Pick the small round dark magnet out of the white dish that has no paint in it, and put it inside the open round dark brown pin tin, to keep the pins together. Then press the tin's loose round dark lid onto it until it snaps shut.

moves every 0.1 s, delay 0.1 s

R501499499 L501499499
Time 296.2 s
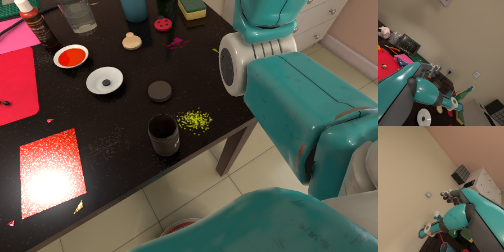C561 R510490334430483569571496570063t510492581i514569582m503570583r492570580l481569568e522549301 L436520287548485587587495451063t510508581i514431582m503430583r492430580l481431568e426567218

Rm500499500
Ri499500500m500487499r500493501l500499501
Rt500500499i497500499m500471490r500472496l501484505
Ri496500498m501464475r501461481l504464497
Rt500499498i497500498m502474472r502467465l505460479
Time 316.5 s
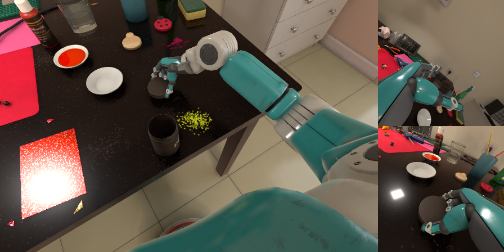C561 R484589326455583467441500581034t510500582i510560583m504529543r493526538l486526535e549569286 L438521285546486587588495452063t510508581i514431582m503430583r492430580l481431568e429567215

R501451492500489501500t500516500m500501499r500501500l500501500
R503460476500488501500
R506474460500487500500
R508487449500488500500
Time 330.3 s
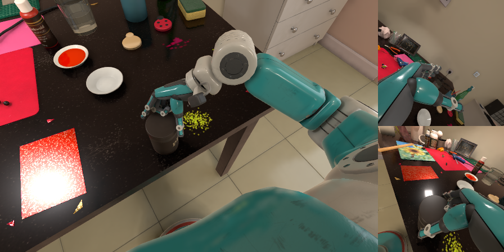C561 R489578293475583450411501546047t510492581i510569582m504529550r493527544l486526539e561566283 L438521285546486587588495452063t510508581i514431582m503430583r492430580l481431568e429567215

hold
Rt500507501i500495501
hold
Rt500507501i500494501
Rt500505500i500495500
Rt500504500
Ri500497501m500500499
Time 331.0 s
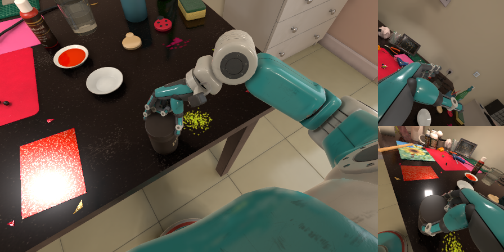C561 R489578293475583450411501546037t510499582i510563583m504529550r493527544l486526539e561566283 L438521285546486587588495452063t510508581i514431582m503430583r492430580l481431568e429567215

Rt500510501i500491501m500500498r500500499l500500499
Rt501515501i501484501r500500498l500500498
Rm500500498l501500498
Rt501515500m500500498r500500498
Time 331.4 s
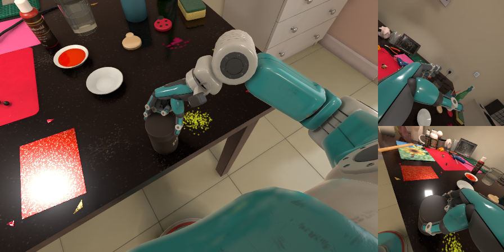C561 R489578293475583450411501546035t510500582i510562583m504529548r493527543l486526538e561566283 L438521285546486587588495452063t510508581i514431582m503430583r492430580l481431568e429567215

Ri501485500r500500498l501500498
Rm500500498
hold
Rm500500498r500500498l500500499
R500498499
R500497499
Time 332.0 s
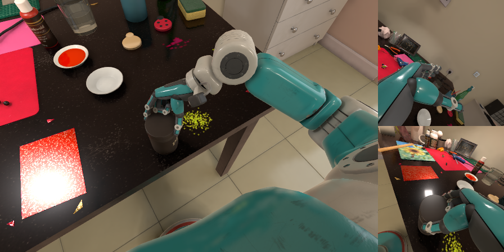C561 R489578293475583450411501546035t510501582i510562583m504529544r494527539l486526535e561566283 L438521285546486587588495452063t510508581i514431582m503430583r492430580l481431568e429567215

R501496499m500500498r500501498l500501499
R501496499
hold
hold
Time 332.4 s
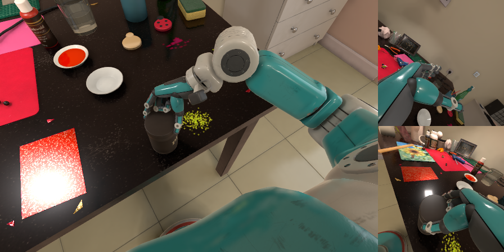C561 R489577293475583450411501546035t510501582i510562583m504529542r494527537l486527534e561566283 L438521285546486587588495452063t510508581i514431582m503430583r492430580l481431568e429567215

hold
R500501499
R501503499t501512500i500487500m500501499r500501500l500501500
R501503499t501511500i500488500
R501502499i500489500
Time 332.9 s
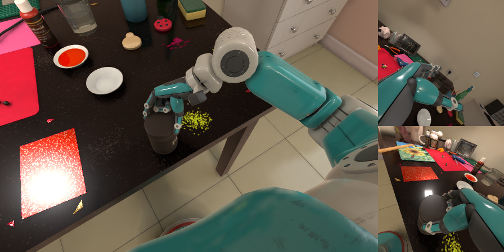C561 R489577293475583450411501546035t510501582i510562583m504529542r494528537l486527534e561566283 L438521285546486587588495452063t510508581i514431582m503430583r492430580l481431568e429567215

R500501499t501510501
Ri501490501
hold
Rt500510500i501491501m500499501
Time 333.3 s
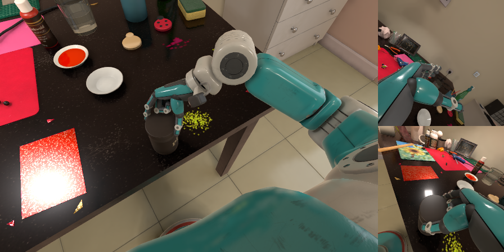C561 R489578293475583450411501546036t511500582i510562583m504530541r494528537l486528534e561566283 L438521285546486587588495452063t510508581i514431582m503430583r492430580l481431568e429567215

hold
Rt500505500i500495500
R501499499501500500500t500499500i499500500m500501499
R501499499502500499500t500498500i500502500
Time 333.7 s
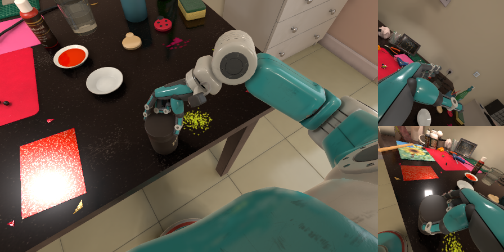C561 R489578293475583450411501546035t511500582i510562583m504529542r494528537l486528534e561566283 L438521285546486587588495452063t510508581i514431582m503430583r492430580l481431568e429567215

R500499499503500499500t500496500i500504500
R500499499503500499500t500495500i500506499m500499502r500500501l500500501
R500499498503500498500t500495499i500504499m500500504r500498502l501498502
R500497498503500498500m500500504r500499502l500499502
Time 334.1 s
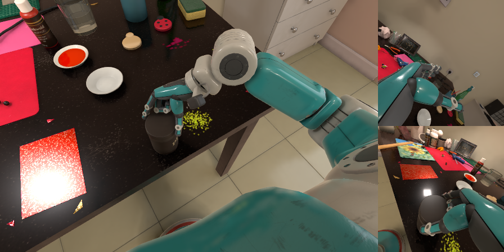C561 R489578293476585453411500546043t510496582i510567582m504530541r494528538l486528534e561566283 L438521285546486587588495452063t510508581i514431582m503430583r492430580l481431568e429567215

R501493499m500500504r500498503l501498502
R501488500499500501500m500499503r500500504l500499502
R501483500m500499503
R503476504498500501500l500500501
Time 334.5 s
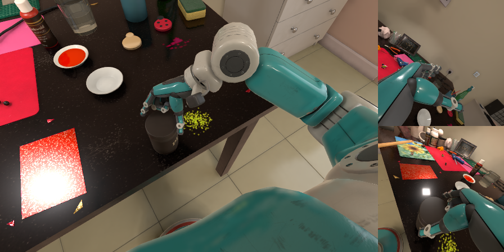C561 R489575293477586455411501546046t510493581i510569582m504529547r494526541l486525537e561565284 L438521285546486587588495452063t510508581i514431582m503430583r492430580l481431568e429567215

R506468510497500502500l500500501
R507468512497500502500m500500501l500500501
R507474510497500501500l500500501
R505483507498500501500
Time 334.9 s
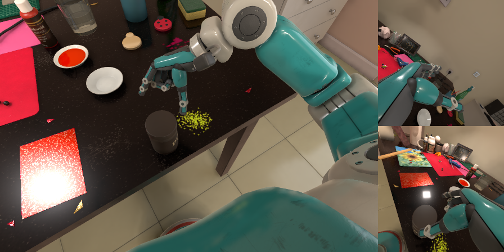C561 R491564297475584451411500546046t510493581i510569582m504529549r494527543l486525538e560560289 L438521285546486587588495452063t510508581i514431582m503430583r492430580l481431568e429567215

hold
hold
hold
hold
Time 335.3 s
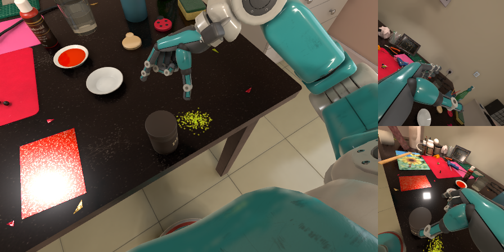C561 R492559299474583450411501546046t510493581i510569582m504529549r494527543l486525539e559558290 L438521285546486587588495452063t510508581i514431582m503430583r492430580l481431568e429567215

hold
hold
hold
hold
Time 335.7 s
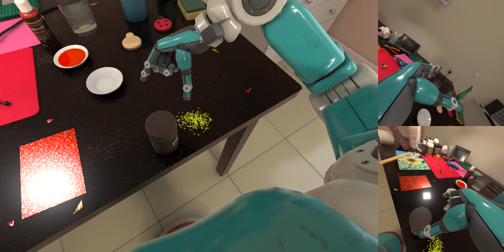C561 R492559299474583450411501546046t510493581i510569582m504529549r494527543l486525539e559558290 L438521285546486587588495452063t510508581i514431582m503430583r492430580l481431568e429567215

hold
hold
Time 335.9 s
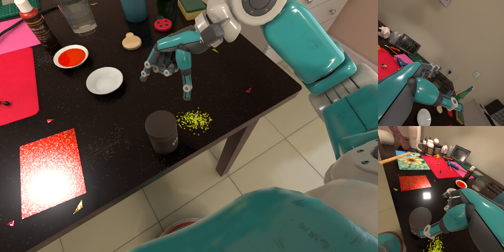C561 R492559299474583450411501546046t510493581i510569582m504529549r494527543l486525539e559558290 L438521285546486587588495452063t510508581i514431582m503430583r492430580l481431568e429567215

hold
hold
hold
hold
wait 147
done
